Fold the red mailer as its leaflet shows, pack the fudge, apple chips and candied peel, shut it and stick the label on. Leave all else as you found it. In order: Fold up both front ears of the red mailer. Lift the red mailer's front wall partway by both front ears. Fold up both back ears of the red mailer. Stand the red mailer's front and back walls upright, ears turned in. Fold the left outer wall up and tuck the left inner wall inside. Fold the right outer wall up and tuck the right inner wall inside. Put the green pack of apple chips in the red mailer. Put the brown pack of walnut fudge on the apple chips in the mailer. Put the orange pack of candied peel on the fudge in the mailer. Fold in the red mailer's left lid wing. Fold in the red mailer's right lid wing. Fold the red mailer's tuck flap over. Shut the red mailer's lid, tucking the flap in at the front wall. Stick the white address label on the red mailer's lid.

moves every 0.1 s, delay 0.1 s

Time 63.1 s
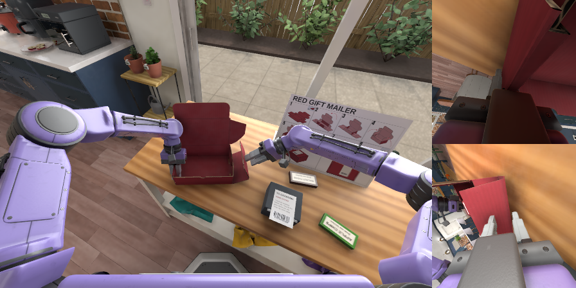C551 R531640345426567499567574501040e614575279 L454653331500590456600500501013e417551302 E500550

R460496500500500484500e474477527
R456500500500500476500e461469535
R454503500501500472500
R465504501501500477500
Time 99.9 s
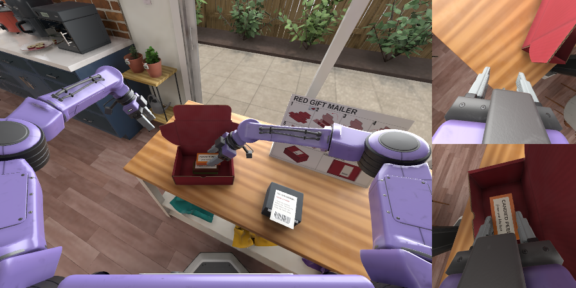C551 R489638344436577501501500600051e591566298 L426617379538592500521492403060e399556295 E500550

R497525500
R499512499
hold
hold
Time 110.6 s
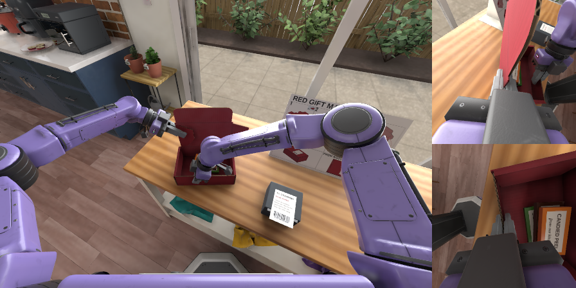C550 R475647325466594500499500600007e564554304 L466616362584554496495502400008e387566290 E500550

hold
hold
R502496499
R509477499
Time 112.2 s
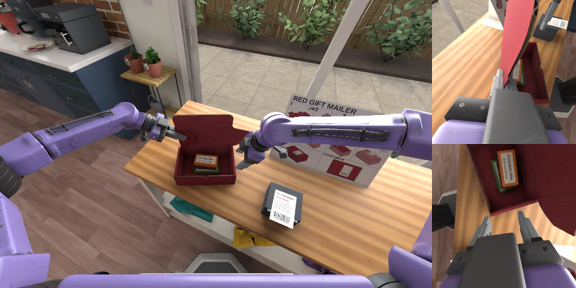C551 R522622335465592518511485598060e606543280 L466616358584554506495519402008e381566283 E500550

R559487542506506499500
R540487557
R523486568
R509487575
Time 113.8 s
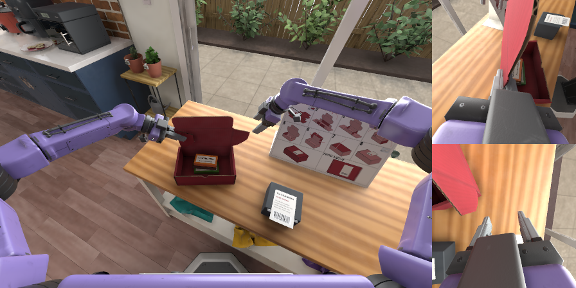C551 R538616374466591526518479596060e600549288 L466616357584554507495521402008e380566282 E500550

R476513476500497504500
R483511466501494508500
R486509464502492511500
R483508467502491514500
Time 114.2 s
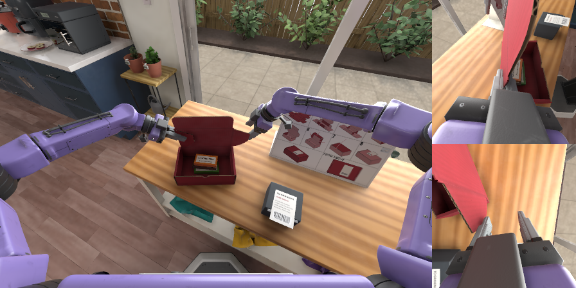C551 R531620367461589525516480597059e599549289 L466616357584554507494521402008e380566282 E500550

R478506472502490515500
R479503479501492513500
R485501487e510516496
R492499494500498505500e505509498
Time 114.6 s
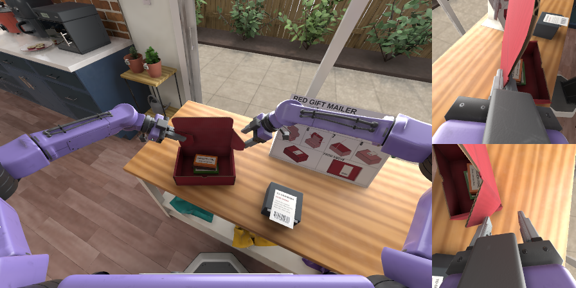C551 R525622359446581522510480597059e606554285 L466616357584554506494521402008e380566282 E500550

R497499498500499502500
hold
hold
R486497496500495507500
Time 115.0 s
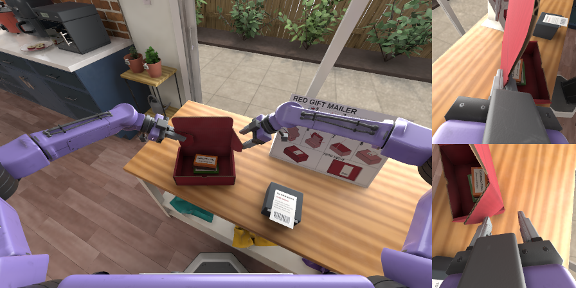C551 R524622358444580522509480598059e607556284 L466616357584554506494521402008e380566282 E500550

R472493493499489513500
R460490494499485520500
R457487498499483523490
R460486503499485525500
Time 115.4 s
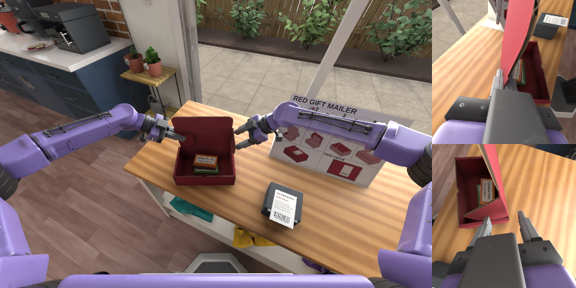C551 R516620356432572514501481598059e606560286 L466616357584554506494521402008e380566282 E500550

R465488505499487523500
R476491506499492517500
R487495503500496510460
R495497501500499505460
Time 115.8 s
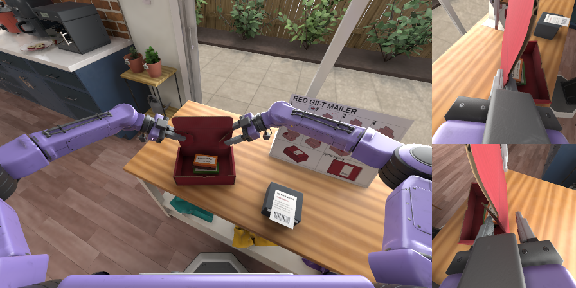C551 R506616357417555503491481598035e602570290 L465616357584554507495521402008e380566282 E500550

R499498501500500502480
hold
hold
hold
R500500500500500500540
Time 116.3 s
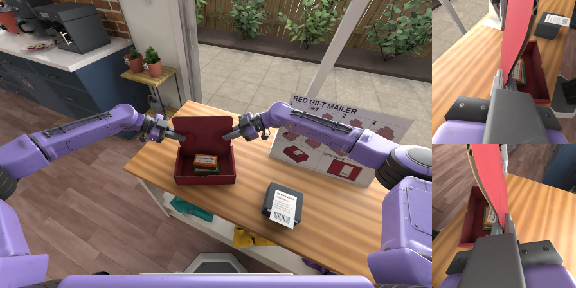C551 R505616358415553503491481598008e602571291 L466616357584554507495521402008e380566282 E500550

R500500500500500500540
R500500500500500500533
hold
R512498500500503497500
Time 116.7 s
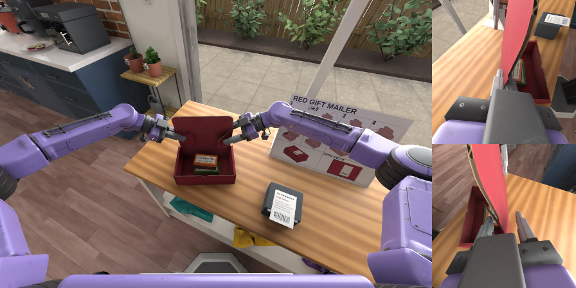C551 R505616358415553503491481598049e602571291 L466616357584554507495521402008e380566282 E500550

R534494500500510491500
R549484503499515486516e527470475
R549470508498517483500e521464478
R534457514496515483500e504459490
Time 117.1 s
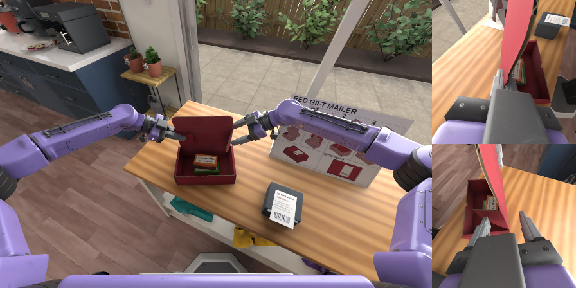C551 R515613358421561511499481598066e606567287 L466616357584554507495521402008e380566282 E500550

R515446520494513483500
R500439524492511484500
R491436526491510485500
R477444522493507487500
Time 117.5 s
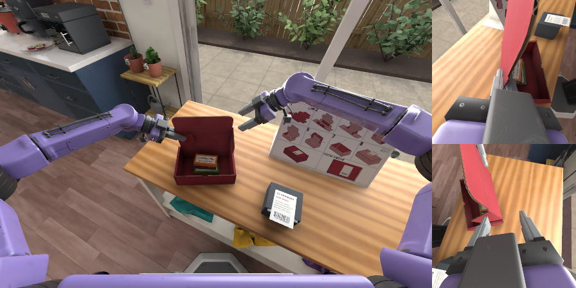C551 R520597364435574517510487599066e605554286 L466616357584554508495521402008e380566282 E500550

R459461515495503491500
R441480506498499495500e449483522
R430493501499497498500e449493522
R426500498500496499500e449499521
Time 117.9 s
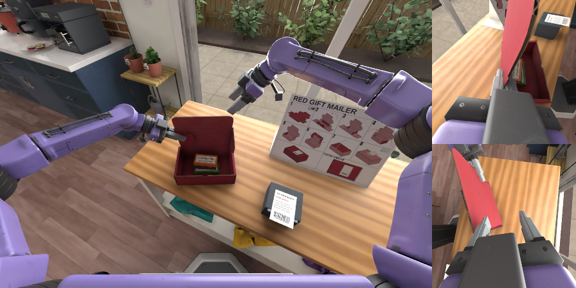C551 R508585369444581514513492599066e590543292 L466616357584554508495521402008e380566282 E500550

R425502497500495500500
R437502497
R458502497500497501500
hold
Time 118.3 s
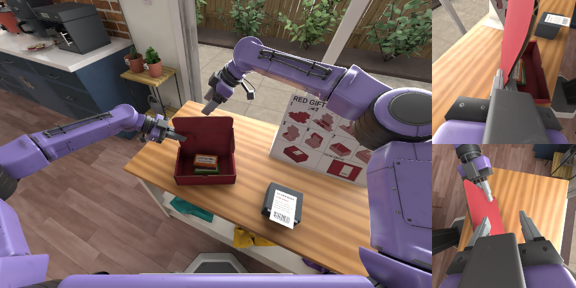C551 R486586368444582511508492599066e574543299 L466616357584554507495521402008e381566282 E500550

hold
hold
hold
R499506481496495500500
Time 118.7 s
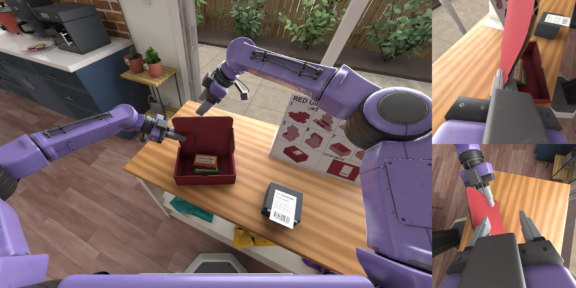C551 R482586368443581511507492599066e570543299 L466616357584554507495521402008e380566282 E500550

R499513463491490500500
R500521453486490500500
R501526456483493500500
R501531465482497499500
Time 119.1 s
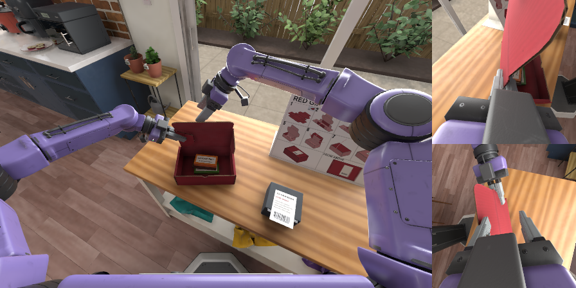C551 R482589358442582499499501600065e573544299 L466617357584554507494523403008e380566282 E500550

R501535474482498499500
R501535483484499499500e496521508
R501535489485499499500e492525510
R500532496485499499500
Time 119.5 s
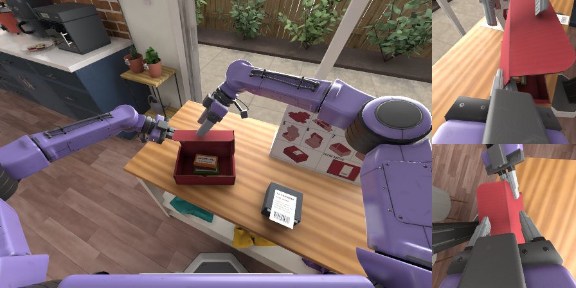C551 R482599351442580484498518598065e574548301 L466617357584554507493523403008e380566282 E500550

R499530499484499499500
R494522503484499499500
R489516505484500499495
R489510507488500499500
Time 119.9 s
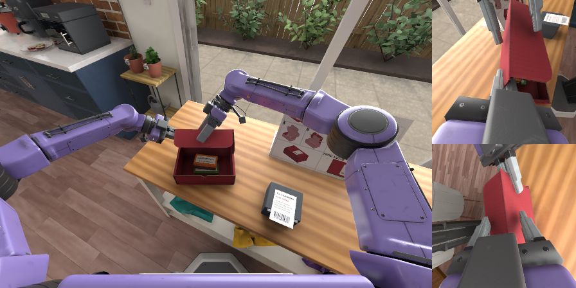C551 R482607350443576470498535594064e569555303 L466616357584554507494522403008e380566282 E500550

R491508507492500499500
R495506505496500500491
hold
hold
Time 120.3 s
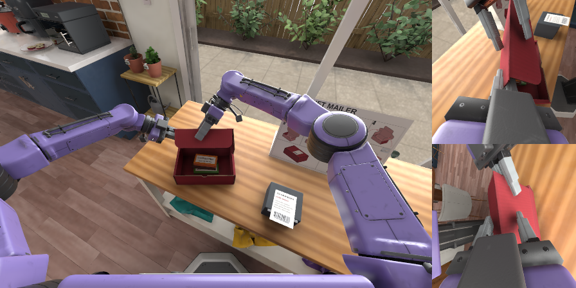C551 R480608352444574463498544590052e560560305 L466616357584554507494521402008e380566282 E500550

hold
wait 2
L501501500500500500540
L501501500500500500540
L501501500500500500540
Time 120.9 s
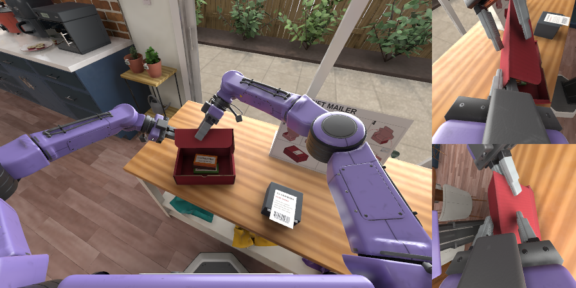C551 R480608352443573463497544590052e560560305 L466617357584554507494521403026e380566282 E500550

hold
hold
hold
L489503501500496502500
L469508503500491507500
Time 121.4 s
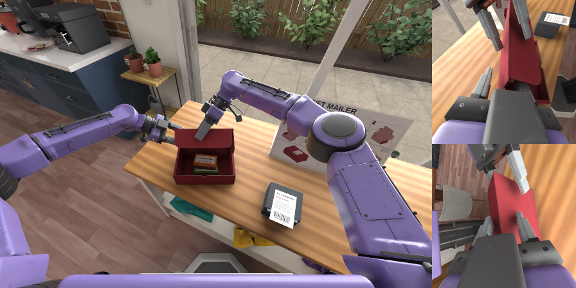C551 R480608352443573463497544590052e560560305 L466617357584554507494522403050e380566282 E500550

L454515502499488513500e484491479
L450522497496487520500e487488482
L464528490491491525500
L483533483487495529500
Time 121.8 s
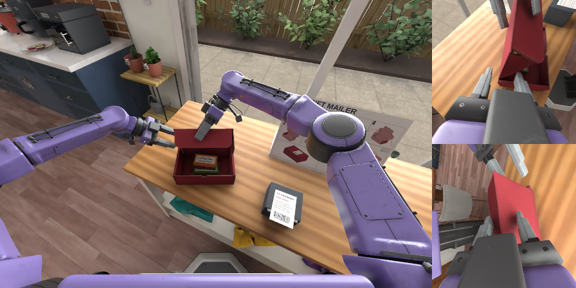C551 R480608352443573463498544590052e560560305 L454621357574566515503519402050e377564277 E500550

L498535480484499530500
L505535479484500530500
L506534483487501524500
L506531489
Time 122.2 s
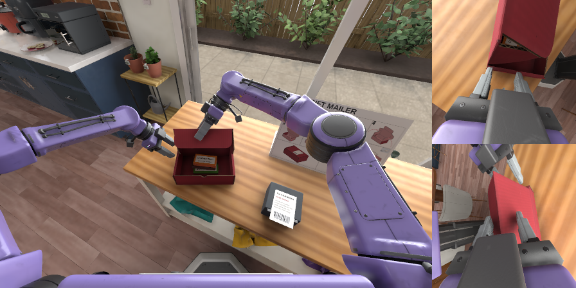C551 R479608352443573463498544590052e560560305 L452632351550587504501504400050e381557281 E500550

L505525494496500507500
hold
hold
hold
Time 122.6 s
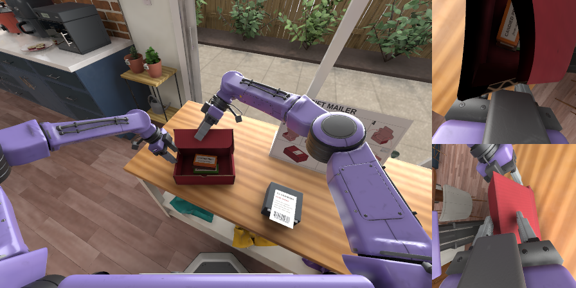C551 R480609352443573463498544590052e560561306 L453638350541591500501500400050e386555287 E500550

hold
R497507493509501499500
R496511484519502499500
R496516476526501497500
R497519474529500495500
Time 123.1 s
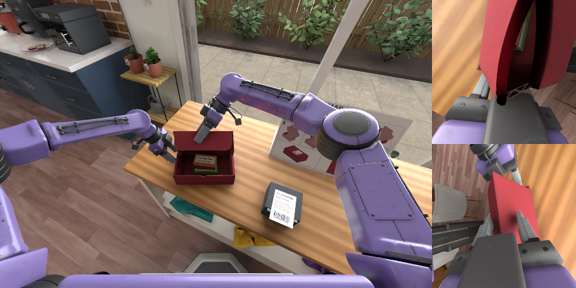C550 R479610350444578471499534594053e564558305 L453638350541591500501500400050e386555287 E500550

R498521475529499492500e524466486
R497523477529499490500
R497524479529499488500
R497526481529500488500
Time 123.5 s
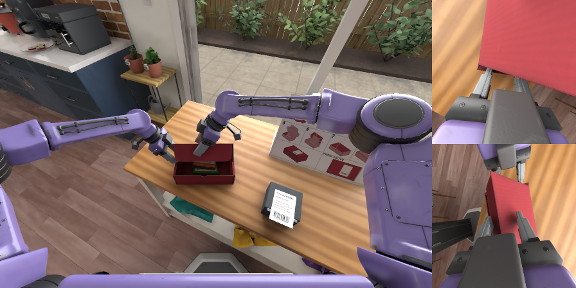C550 R479616342451587498501502600053e573547301 L453638350541591500501500400050e386555287 E500550

R497527483529501488500
R496528485528502488500
R497527489525502490500e414444456
R498525492521502492500e405456448
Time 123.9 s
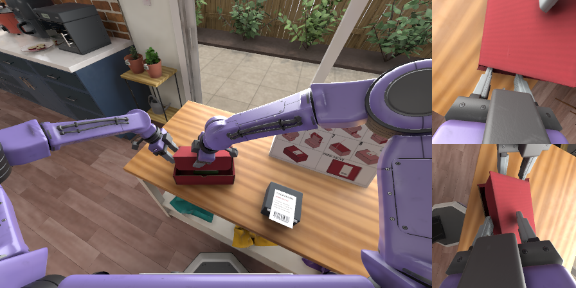C550 R478624336463589528501470595053e563529293 L453638350541591500501500400050e386555287 E500550

R501519495514501495500e427474458
Re457488474
hold
hold
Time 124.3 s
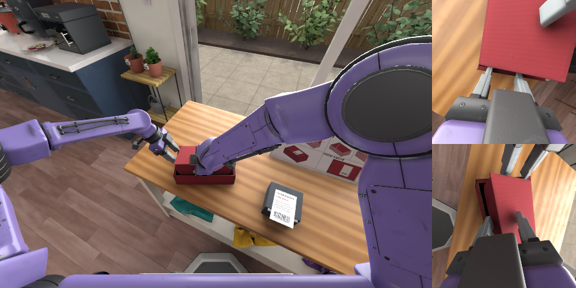C550 R478629334468585542500456590053e538518280 L454638350542591500501500400050e387555287 E500550

hold
hold
hold
R502505500494500499500
R501509497487500499512
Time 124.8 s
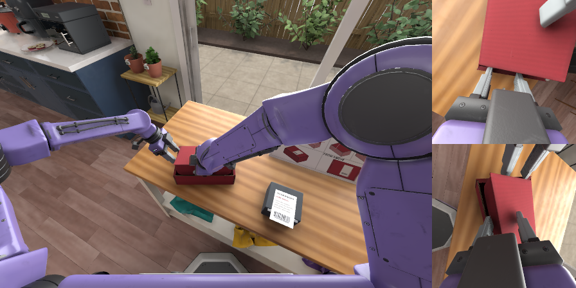C551 R478629334468585542500455590053e537517279 L454638350542591500501500400050e387555287 E500550

R501512493477501499500
R501513491470501499510
R502513489467500500500
R502512489469499500500
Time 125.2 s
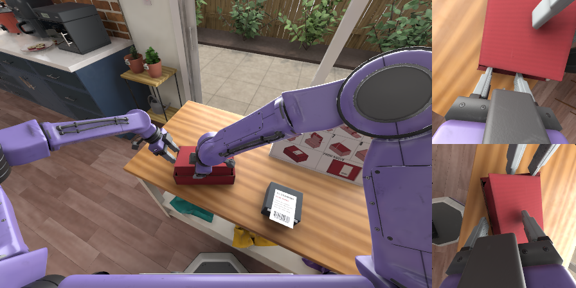C551 R478632332469591527500472596075e552526291 L453638349542591500501500400050e386555287 E500550

R502513492478499501500
R501513495
R500511497
R500508499
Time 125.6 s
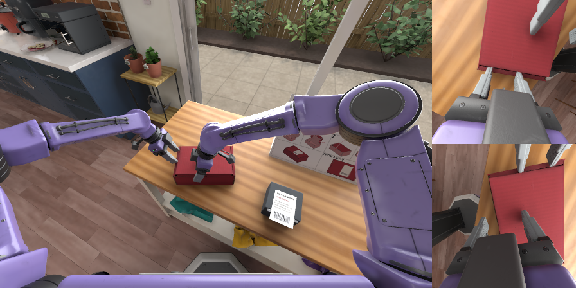C551 R478635329469595502500498600075e561540299 L453638349542591500501500400050e386555286 E500550

R500505500
hold
hold
hold
